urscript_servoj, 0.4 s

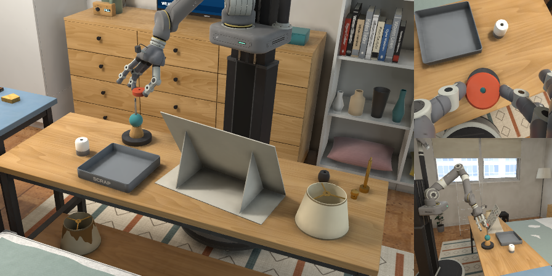R joints -40 51 -60 131 101 45 -18, 559 -111 227, 48 -8 -87, -13 -99 2, 49, tips 0 -37 175, 30 95 176, 0 35 178, -30 95 176. Torso joints 831. Base. Camera 1821 1106 940, -72 -51 -47, -59 81 3
servoj([-0.6980, 0.8870, -1.0501, 2.2782, 1.7610, 0.7871, -0.3133])
rq_move(173)
set_thumb([0.000, -0.037, 0.175])
set_index([0.030, 0.095, 0.176])
set_middle([0.000, 0.035, 0.178])
set_ring([-0.030, 0.095, 0.176])
set_torso([0.831])
set_base([0.000, 0.000, 0.0000])

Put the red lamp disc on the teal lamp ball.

servoj([-0.6522, 0.9197, -1.0312, 2.2331, 1.7582, 0.8024, -0.3154])
rq_move(197)
set_thumb([0.000, -0.018, 0.170])
set_middle([0.000, 0.005, 0.168])
set_base([0.000, 0.000, -0.0001])
